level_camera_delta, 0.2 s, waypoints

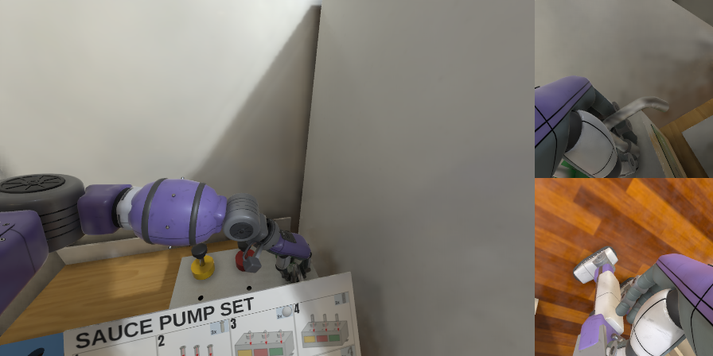R 187 859 -250, -28 50 82, -23 79 -57, 30, tips 15 25 124, 21 69 125, 4 69 126, -12 70 122. L 63 409 286, 4 100 1, -97 4 -25, 8, tips 15 -34 124, 24 -58 125, 6 -56 125, -10 -43 55. Base. Camera 1331, 0 45 89, 100 0 0

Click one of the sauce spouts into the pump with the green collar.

R500500500500500500501t500500500i500500500r500500500 L499504499499500500492t504476490i497517493m500509496r500500500 B500500500
